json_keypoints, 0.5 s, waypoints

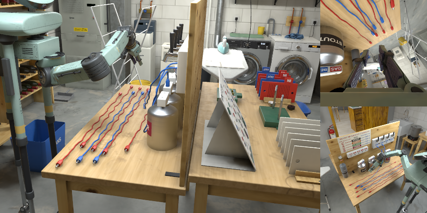R 581 332 1053, 12 66 -74, -83 48 29, 27. Base. Camera 994 -1383 1458, -15 92 -36, 98 17 3
{"arm": {"points": [566.7, 253.2, 1142.5, 600.6, 321.1, 1046.5, 561.3, 343.6, 1060.3]}, "base": [0.0, 0.0, 0.000]}

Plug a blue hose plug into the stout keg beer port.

{"arm": {"points": [603.5, 461.8, 1065.9, 631.7, 495.3, 951.8, 585.1, 503.8, 952.6]}, "base": [0.1, 0.0, 0.000]}
